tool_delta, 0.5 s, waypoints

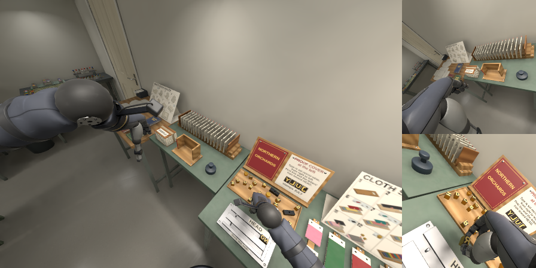R 247 690 264, -1 100 -2, 37 2 93, 6, tips 15 32 124, 16 62 125, 7 44 64, -10 41 57, -21 41 52. L -182 297 307, 0 100 0, 10 0 -100, 96, tips 15 12 123, 21 -106 124, 4 -106 125, -13 -107 122, -28 -104 102. Base. Camera 1617, 0 64 76, 100 0 0

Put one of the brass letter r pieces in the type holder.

R458420512513503541494t501511496i502489497m500501498r500501499l500500500 L500499500
